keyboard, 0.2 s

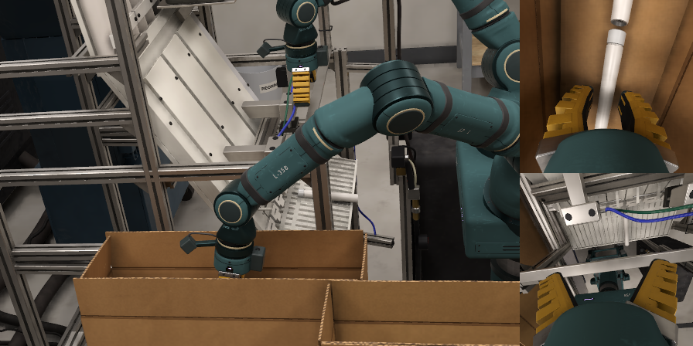R 13 731 1586, 0 100 0, 16 0 99, 87. L -168 924 1153, -20 98 -7, 15 10 98, 38. Camera 1829, -6 50 86, 99 12 0

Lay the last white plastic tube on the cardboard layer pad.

L> d14 r30 w1 x1
